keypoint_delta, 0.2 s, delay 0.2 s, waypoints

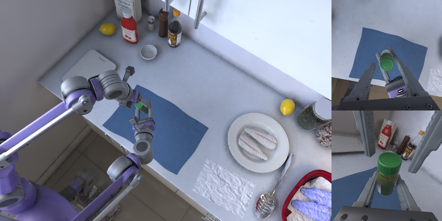R -63 997 423, -4 35 94, 95 -29 14, 42. L -81 926 397, 27 95 16, 94 -23 -24, 60. Camera 1108, 3 93 37, 100 -3 0

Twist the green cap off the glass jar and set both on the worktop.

R500499500510497501491502499 L503509503
